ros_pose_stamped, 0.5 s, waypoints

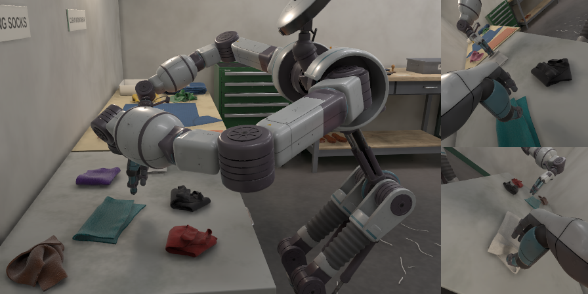R 669 -406 858, 0 9 -100, 0 100 9, 46, tips 21 25 153, 30 91 154, 6 92 154. L 694 109 892, -1 0 -100, 24 97 0, 45, tips 21 -26 153, 30 -90 155, 6 -91 155. Base. Camera 586 1332 1394, -12 -95 -30, -99 12 1
right_pose: {position: {x: 0.6686, y: -0.4063, z: 0.8581}, orientation: {x: 0.002, y: -0.999, z: -0.047, w: 0.001}}
right_gripper: {position: 0.0462}
right_thumb: {thumb_x: 0.0207, thumb_y: 0.0248, thumb_z: 0.1532}
right_index: {index_x: 0.0299, index_y: 0.0912, index_z: 0.1544}
right_middle: {middle_x: 0.0056, middle_y: 0.0916, middle_z: 0.1542}
left_pose: {position: {x: 0.6938, y: 0.1093, z: 0.8920}, orientation: {x: -0.121, y: -0.993, z: -0.001, w: 0.003}}
left_gripper: {position: 0.0446}
left_thumb: {thumb_x: 0.0212, thumb_y: -0.0256, thumb_z: 0.1529}
left_index: {index_x: 0.0300, index_y: -0.0905, index_z: 0.1547}
left_middle: {middle_x: 0.0055, middle_y: -0.0906, middle_z: 0.1546}
base: {forward: 0.0000, left: 0.0000, turn_left: 0.000}

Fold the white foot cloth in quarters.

right_pose: {position: {x: 0.6692, y: -0.3651, z: 0.8723}, orientation: {x: 0.002, y: -1.000, z: -0.015, w: 0.002}}
right_gripper: {position: 0.0498}
right_thumb: {thumb_x: 0.0213, thumb_y: 0.0216, thumb_z: 0.1532}
right_index: {index_x: 0.0299, index_y: 0.0943, index_z: 0.1544}
right_middle: {middle_x: 0.0056, middle_y: 0.0946, middle_z: 0.1542}
left_pose: {position: {x: 0.6941, y: 0.1096, z: 0.8917}, orientation: {x: -0.121, y: -0.993, z: 0.000, w: 0.003}}
left_gripper: {position: 0.0444}
left_thumb: {thumb_x: 0.0211, thumb_y: -0.0258, thumb_z: 0.1529}
